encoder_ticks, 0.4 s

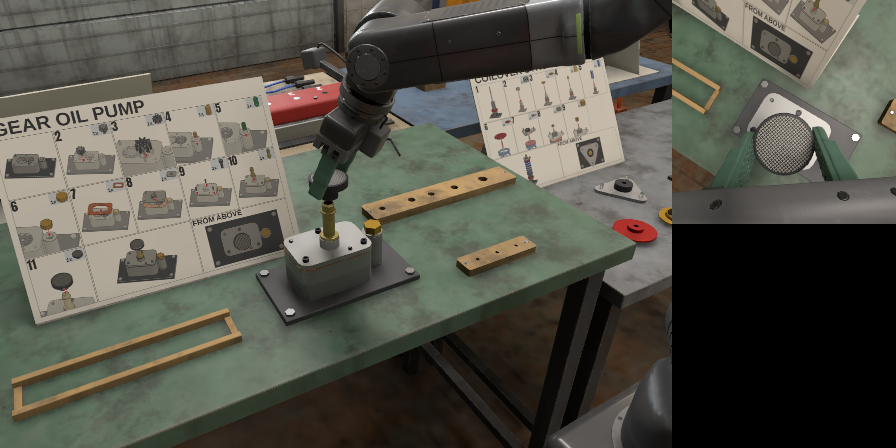R joints -40 16 87 -3 53 9, 497 265 1028, 34 22 -91, 54 -84 0, 54. Torso joints 352. Camera -122 593 1401, 74 -40 -54, -49 -87 -3
1596,2236,3033,2010,2653,2146,54,352

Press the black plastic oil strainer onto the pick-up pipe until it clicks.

1591,2245,3049,2000,2631,2155,45,352
